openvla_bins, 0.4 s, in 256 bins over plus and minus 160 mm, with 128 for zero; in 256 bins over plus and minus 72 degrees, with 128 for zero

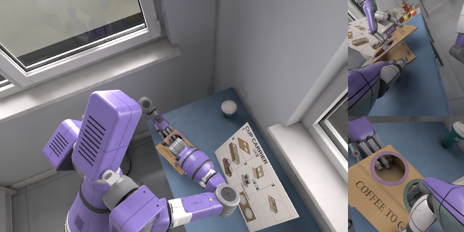R 36 231 1252, -17 74 64, 59 -44 67, 57, tips 15 11 125, 21 83 126, 4 83 125, -12 83 122. L -58 96 1430, 22 51 83, -66 -55 51, 30, tips 55 -104 74, 26 -143 97, 5 -154 101, -18 -146 95. Base. Camera 1276, -12 -45 -88

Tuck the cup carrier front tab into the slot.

128 128 128 128 128 128 106 128 128 128 129 111 126 128 114 126 126 114 127 128 128 128 128 128 128 39 128 128 128 129 128 128 128 128 128 128 128 128 128 128 128
